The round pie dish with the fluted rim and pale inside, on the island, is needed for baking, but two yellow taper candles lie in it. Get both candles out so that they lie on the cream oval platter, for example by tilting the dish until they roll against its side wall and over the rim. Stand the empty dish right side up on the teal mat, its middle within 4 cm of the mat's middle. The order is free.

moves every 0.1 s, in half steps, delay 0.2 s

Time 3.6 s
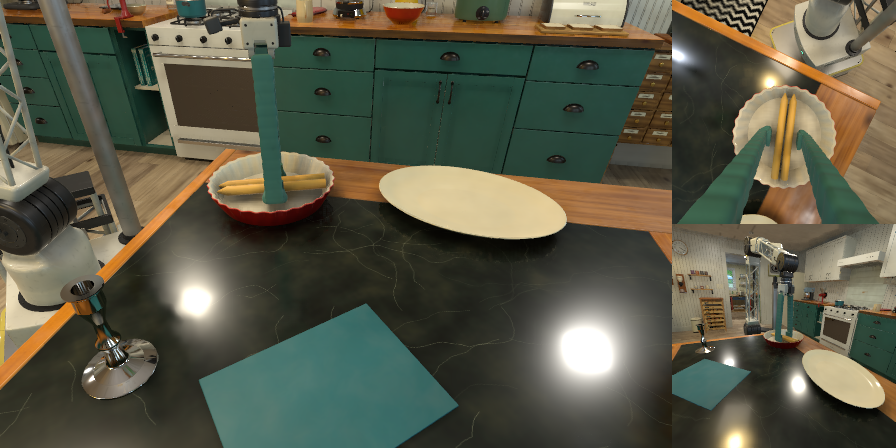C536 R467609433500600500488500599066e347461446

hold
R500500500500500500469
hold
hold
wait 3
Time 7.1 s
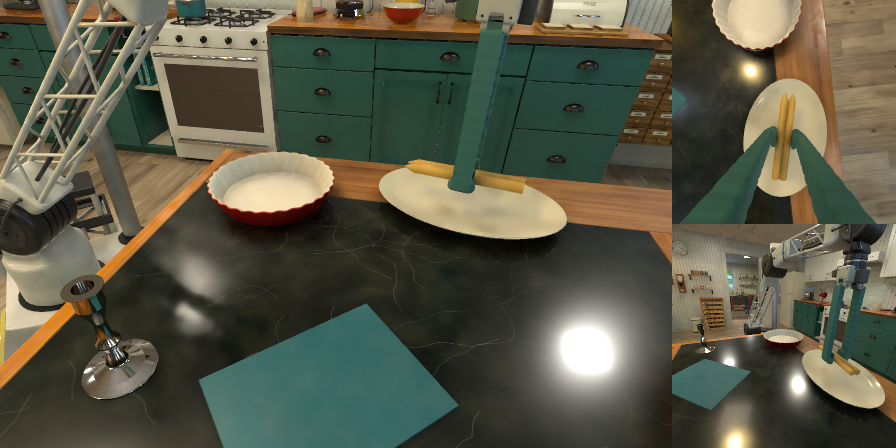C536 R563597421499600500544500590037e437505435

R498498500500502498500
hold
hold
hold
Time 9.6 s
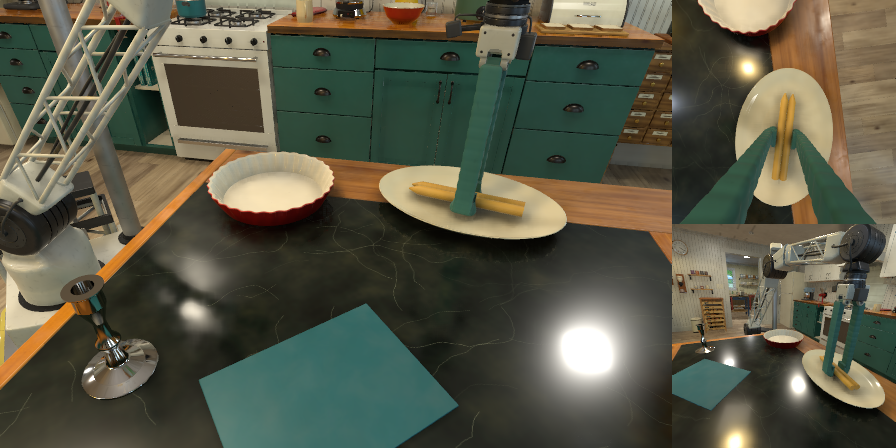C536 R564610421500600500545500589037e436504435

hold
hold
hold
hold
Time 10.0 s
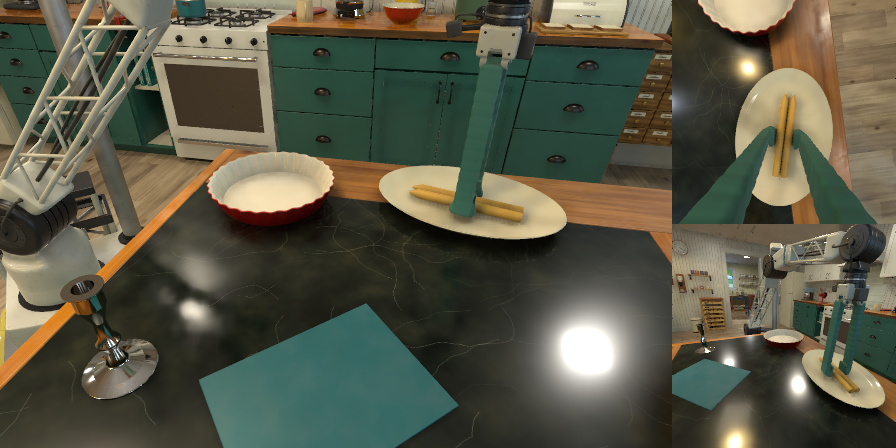C536 R564609421500600500545500589055e436504436

hold
hold
R498482498
R498462498
R494434500500502498500
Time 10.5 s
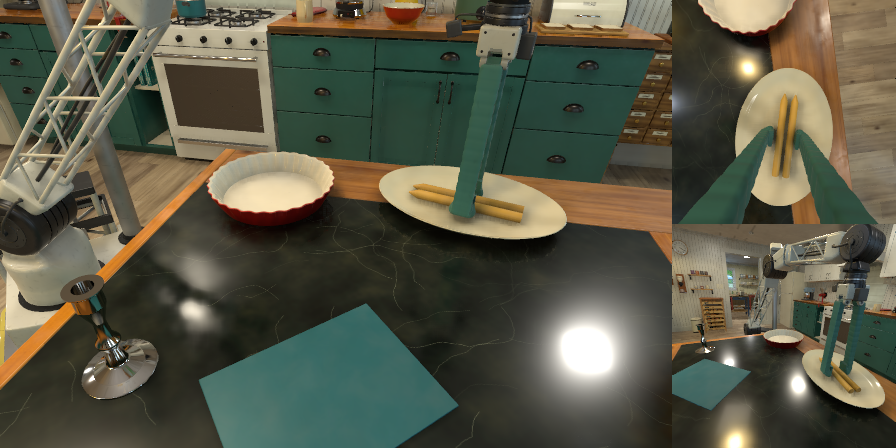C536 R564609421500600500545500589055e436504435

R484418501500504498500
R454420501502508498500
R424442500504512496500
R406468499506516494500
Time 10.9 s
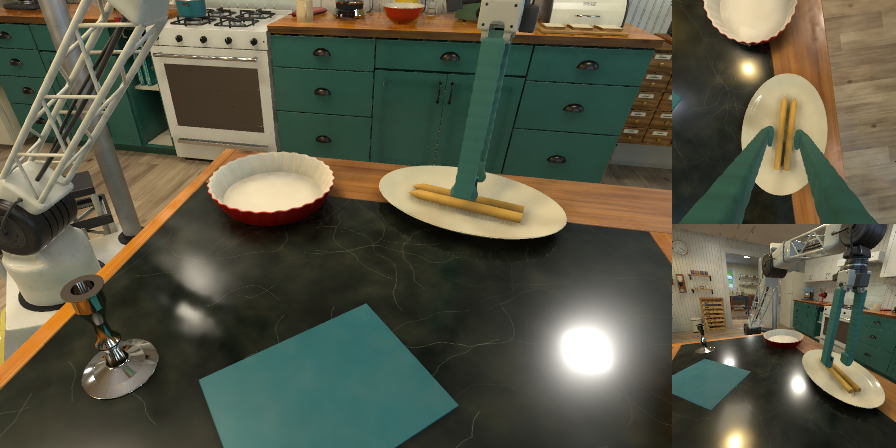C536 R560594421501600500548499588055e431499436

R402488501506516494500
R400502500506516494500
R394500500506518494500
R388498500506520494500
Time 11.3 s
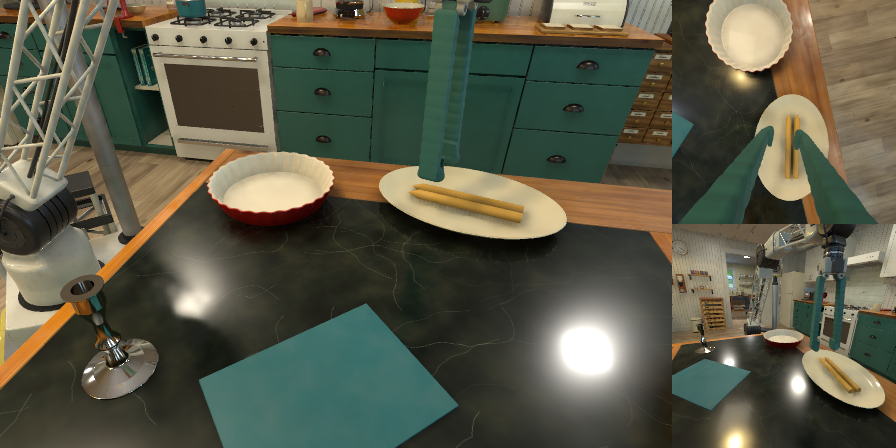C536 R542590421506600504556494583055e405482436

R388500502506520494500
R388500500506518496500
R390500500506518496500
R390502502506518496500
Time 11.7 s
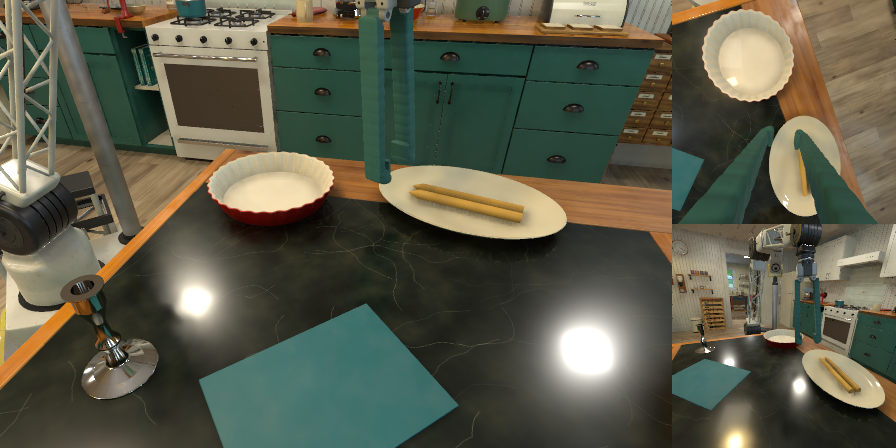C536 R516591421513599508567485572055e377469438

R388500500506520494500
R390502500506520496500
R390500500506518496500
R390502502506518496500
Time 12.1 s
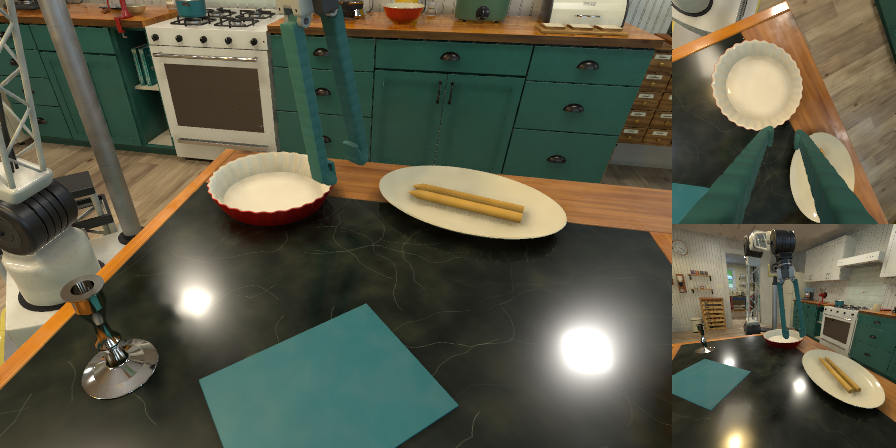C536 R493591421520597510576478561055e349461441

R388500502506518496500
R390502500506520496500
R390502500504520498500
R390502500504518498500
